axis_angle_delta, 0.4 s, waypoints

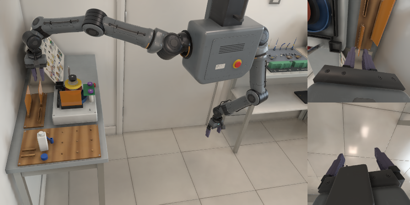R 170 -271 378, 0 0 -100, 11 -99 0, 94. L 329 812 941, 0 0 -100, 19 98 0, 24. Base. Camera -1006 815 1777, 71 -35 -61, -39 -92 8

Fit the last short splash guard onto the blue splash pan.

right position: -0.1 0.0 0.0
left position: 0.2 0.3 -3.7; rotation: 0.35 0.11 0.93 1.0
base: 0.0 0.0 0.0
